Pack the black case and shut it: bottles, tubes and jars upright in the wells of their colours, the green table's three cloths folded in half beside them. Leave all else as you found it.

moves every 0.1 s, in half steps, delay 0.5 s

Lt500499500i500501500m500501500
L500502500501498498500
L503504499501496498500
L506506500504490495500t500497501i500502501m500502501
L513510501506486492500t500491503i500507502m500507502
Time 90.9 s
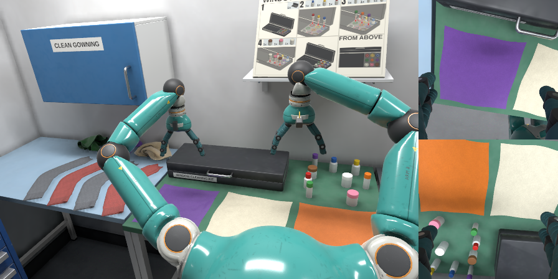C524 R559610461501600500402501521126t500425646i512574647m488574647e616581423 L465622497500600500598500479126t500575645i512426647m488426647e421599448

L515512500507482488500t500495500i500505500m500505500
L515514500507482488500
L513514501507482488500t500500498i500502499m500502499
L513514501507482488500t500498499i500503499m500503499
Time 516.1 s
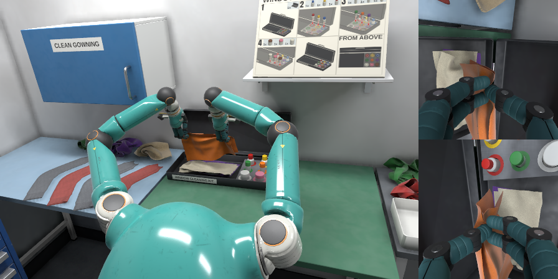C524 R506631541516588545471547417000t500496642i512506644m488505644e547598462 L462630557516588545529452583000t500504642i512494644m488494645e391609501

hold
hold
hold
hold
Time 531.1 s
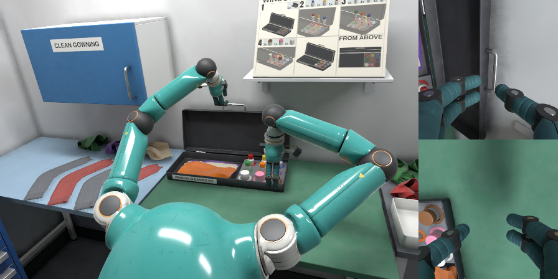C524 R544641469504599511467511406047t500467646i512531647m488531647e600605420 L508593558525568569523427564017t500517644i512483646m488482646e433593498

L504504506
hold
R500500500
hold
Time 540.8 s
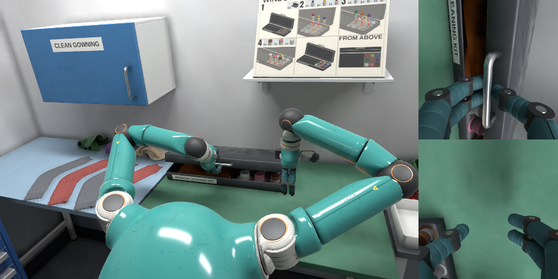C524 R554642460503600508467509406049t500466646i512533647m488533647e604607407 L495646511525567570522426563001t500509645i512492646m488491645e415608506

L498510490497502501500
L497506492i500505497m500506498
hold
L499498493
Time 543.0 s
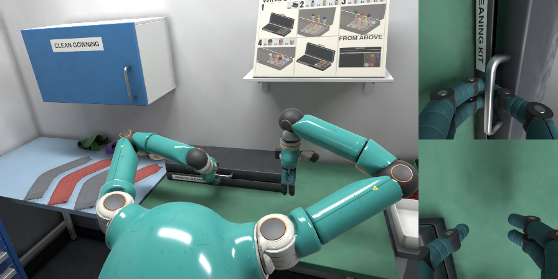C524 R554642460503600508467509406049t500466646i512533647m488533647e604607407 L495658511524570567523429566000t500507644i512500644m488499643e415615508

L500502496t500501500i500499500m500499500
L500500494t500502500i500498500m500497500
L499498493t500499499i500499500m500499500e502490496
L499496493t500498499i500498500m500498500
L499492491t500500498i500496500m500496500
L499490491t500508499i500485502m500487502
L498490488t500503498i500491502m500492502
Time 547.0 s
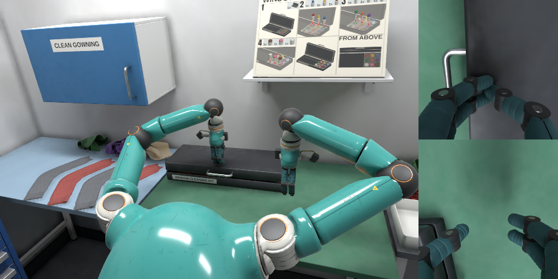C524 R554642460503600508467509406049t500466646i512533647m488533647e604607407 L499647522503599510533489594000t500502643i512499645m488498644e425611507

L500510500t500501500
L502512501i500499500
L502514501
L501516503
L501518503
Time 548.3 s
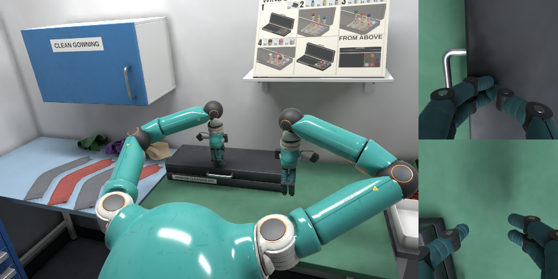C524 R553641460503600508467509406049t500466646i512533647m488533647e604607407 L499650521504599511533489594000t500506644i512498645m488497645e425613508

Rt500497500i500502500m500502500 L500494500
R500498500 L498476499t500489494i500508496m500507496
Rt500497500i500504500m500504500 L496462498t500500499i500498500m500498500e499472491
R501498498i500503500 L493464497t500511503i500488502m500489503e493472491
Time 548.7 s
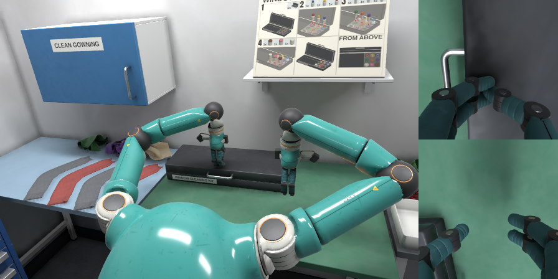C524 R554642460503600508467509406049t500466646i512533647m488533647e604607407 L499650522504599511533489594000t500502642i512500644m488499644e425613508

R501498498t500497500i500504500m500504500 L489474495t500509502i500491501m500492502e492482494
L487482495t500513503i500487502m500488502e489486495
R500498500t500496500i500503500m500503500 L486484492t500505501i500494501m500495501e487484495
R501498498 L486488492498500499500t500508500i500492500m500492500e484488496
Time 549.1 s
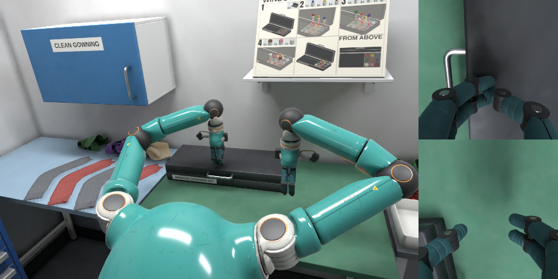C524 R554641460503600508467509406053t500464646i512534647m488534647e604607407 L498647522504599510533489594000t500503643i512499645m488498644e425612507

R501498498499500502500t500496500i500503500m500503500 L486490492t500504500i500496500m500496500
R501498498t500498500 L485490494t500507500i500493500m500493500
Rt500497500i500504500m500504500 L486490492499500502500t500504500i500496500m500496500
R500498500 L486492492t500506500i500494500m500494500
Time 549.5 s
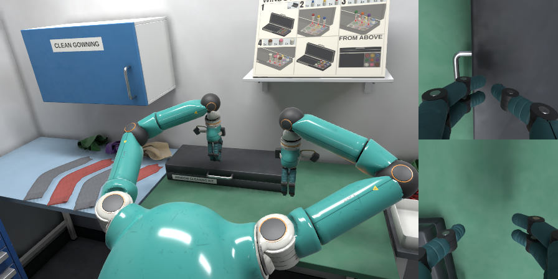C524 R554641460503600508467509406061t500461646i512538647m488538647e604607407 L496641520504599510533489594011t500515646i512486647m488486647e423606506

R500496500t500497500i500504500m500504500 L486492492t500503500m500496500
R501496498 L484492491t500506500i500494500m500494500
Rt500496500i500503500m500503500 L484492491t500503500i500496500m500496500e483490495
Rt500497500 L485492494t500506500i500494500m500494500e483486493
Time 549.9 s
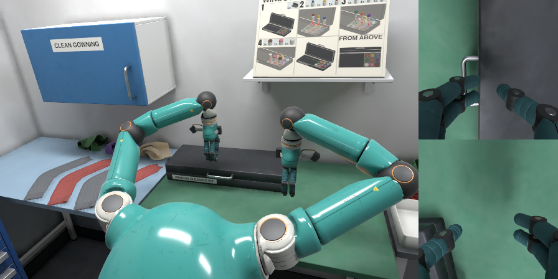C524 R554640460502600508467508406067t500457646i512541647m488541647e605607407 L492639518503600509533490594024t500521645i512480647m488480647e420605505

R500498500t500496500i500503500m500503500 L485494494t500504500i500496500m500496500
L484494491t500506500i500495500m500494500
R501498498t500497500i500504500m500504500 L484492491t500503500m500496500
R501498498 L486492492t500505500i500495500m500495500
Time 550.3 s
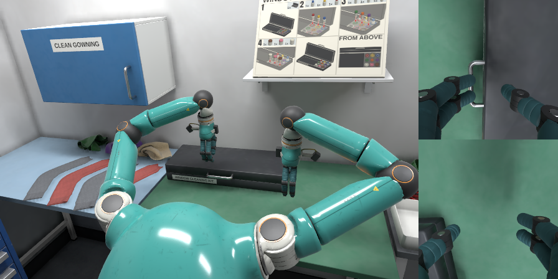C524 R554640459502600508467508406074t500454646i512545647m488545647e605607406 L489637516503600509533490594035t500527645i512474647m488475647e416603504

R501496498498500499500t500497500i500504500m500504500 L486492492
L484492491497500501500t500506500i500494500m500495500
R501498498t500497500i500503500m500503500 L484494491t500503500i500496500
L486494492t500505500i500494500m500494500
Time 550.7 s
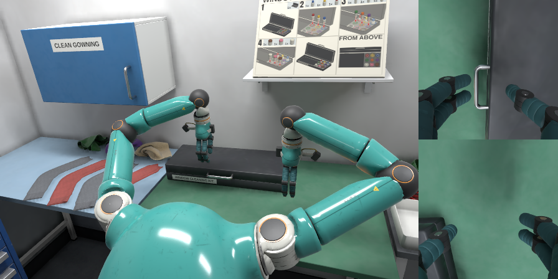C524 R554639459502600508467508406079t500451646i512547647m488547647e605607406 L486635515503600509533490594045t500532646i512470647m488470647e414602504

R501498498t500497500i500503500m500503500 L484494491i500496500m500496500
Rt500497500 L484496491t500506500i500494500m500494500
R500498500t500496500i500504500m500503500 L484496491t500504500i500497500m500496500
R500496500 L484496491t500506500i500495500m500494500
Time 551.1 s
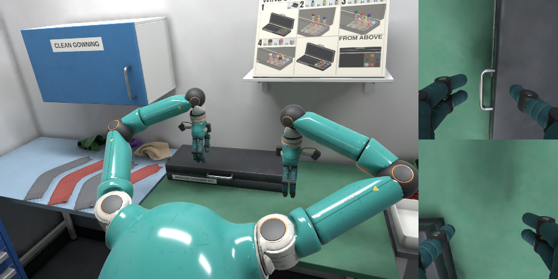C524 R554639459503600507467508406086t500448646i512551647m488551647e604607407 L483634513503600508533491594055t500537645i512465647m488465647e411601503

R501496498t500497500i500504500m500504500 L482496490t500504500m500496500
L482496490t500505500i500494500m500495500
Rt500497500i500503500m500504500 L483496489
R500498500m500502499 L481498488t500505500i500494500m500495500
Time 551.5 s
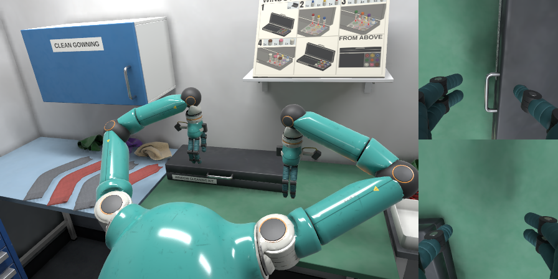C524 R554638459503600507467508406092t500445646i512554647m488554647e604607406 L479633511503600508533491594066t500542646i512459647m488459647e408601502

R501498498t500496499i500503499m500503499 L481500490i500496500
R501498498 L482500490t500506500i500495500m500494500
R501498498t500497500i500503500m500504500 L483500489497500501500t500503500i500497500m500497500
Rt500498500m500503500 L481500488t500505500i500495500m500494500
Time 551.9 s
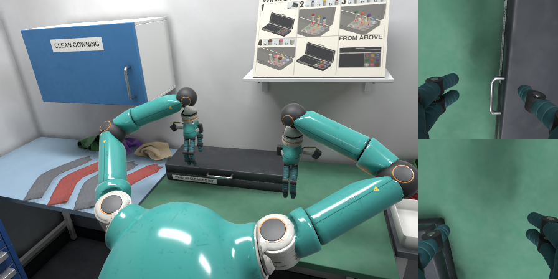C524 R554638458503600507467508406099t500442646i512558647m488558647e604607406 L476632509503600508533491594076t500547646i512454647m488454647e404601502

R500498500t500498500i500502500 L481500488t500503500i500497500m500497500
R500496500t500498500i500502500m500502500 L481500488t500506500i500494500m500494500
R501496498t500497500i500503500m500503500 L483500489t500503500i500497500m500497500
Rt500497500i500503500m500503500 L482500490t500506500i500494500m500494500
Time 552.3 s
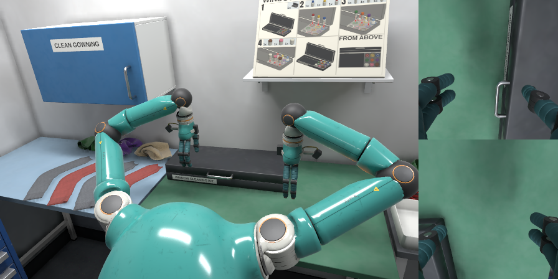C524 R555637458503600507467508406106t500438645i512561646m488560646e604607406 L472631506503600508533491594087t500553646i512449647m488449647e400601501

R503498499t500497500i500503500m500503500 L481500488t500503500i500497500m500497500
Ri500502500 L481500488t500506500i500494500m500494500
R501498498t500497500i500503500m500503500 L481500488t500503500i500497500m500497500
L481500488t500506500i500494500m500494500
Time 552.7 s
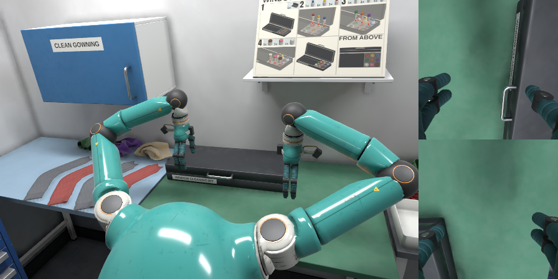C524 R555637458503600507467508406111t500435645i512563647m488564646e604606406 L467632504503600508533492594097t500558646i512444647m488443647e397601500

R500498500t500497500i500503500m500503500 L481500490t500503500i500497500m500497500
R500498500 L482500490t500505500i500494500m500494500
R501498498t500497500i500503500m500502500 L483500489497500501500i500497500m500497500
R501498498499500502500m500502500 L481500488t500505500i500495500m500495500
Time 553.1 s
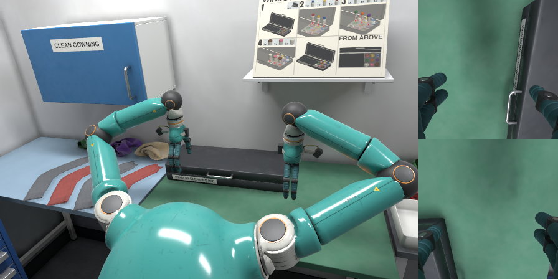C524 R555636458503600507467508406120t500431645i512568647m488568646e604606406 L463632501503600507534492594109t500564646i512438647m488437647e392602498

R501498498t500498500i500502500m500502500 L481500488
R500498500 L484500491t500504500i500496500m500496500
R500498500t500499500i500501500m500501500 L488500493t500503500
L493500495i500498500
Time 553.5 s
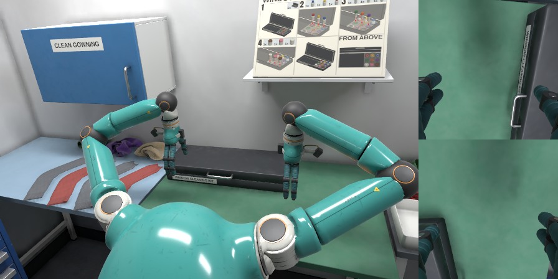C524 R555636457503600507467508406126t500428645i512571646m488571646e604606406 L459632498503600507534493594121t500569646i512431647m488431647e388602496

L496500498
L498500499
hold
hold
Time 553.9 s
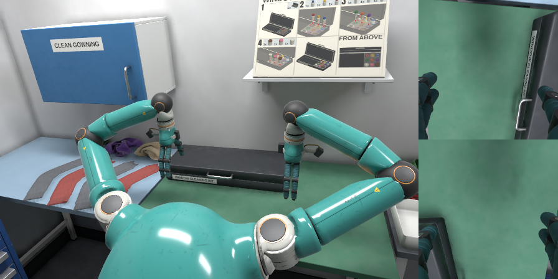C524 R555635457502600507467507406126t500425645i512573646m488573646e604606405 L456632496503600507534493594126t500574646i512427647m488427647e385602495

hold
hold
hold
hold
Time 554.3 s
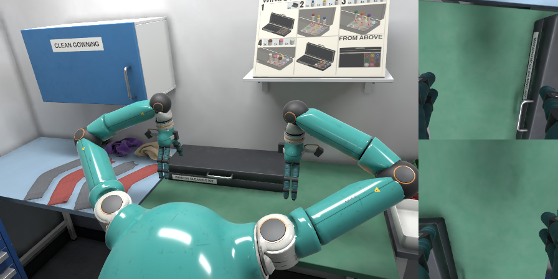C524 R555635457502600507467507406126t500425645i512574646m488574646e604606405 L455632496502600506534493594126t500575646i512426647m488426647e384603495

hold
hold
hold
hold
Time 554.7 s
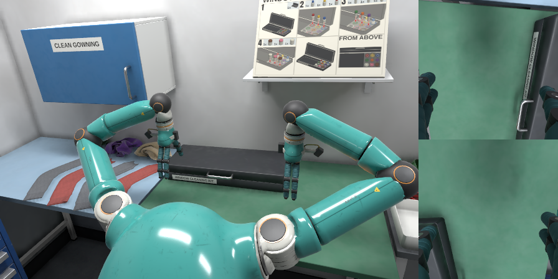C524 R555635457502600507467507406126t500425645i512574646m488574646e604606405 L455632496502600506534493594126t500575646i512426647m488426647e384603495

hold
hold
hold
hold
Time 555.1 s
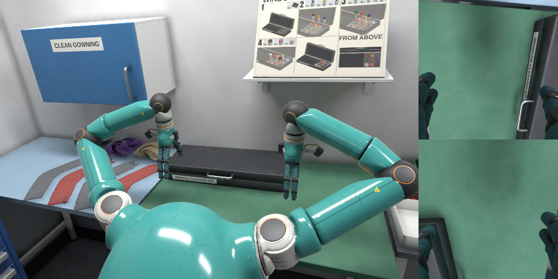C524 R555635457502600507467507406126t500425645i512574646m488574646e604606405 L455632496502600506534493594126t500575646i512426647m488426647e384603495

done
